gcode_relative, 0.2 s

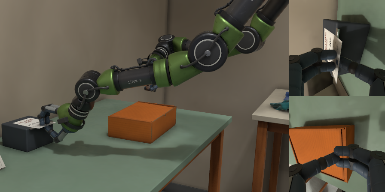R 631 -94 123, 5 47 -88, 6 -88 -47, 0, tips 0 -4 129, 12 4 130, -12 4 130. L 776 354 74, 93 -6 -37, -37 2 -93, 0, tips 0 8 129, 12 -9 130, -12 -9 130. Base. Camera -36 1316 455, 42 -88 -22, -90 -44 3

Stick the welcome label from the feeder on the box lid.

T1 G91 G1 X0.4 Y0.1 Z-0.3
T2 G91 G1 X-2.7 Y0.3 Z18.1
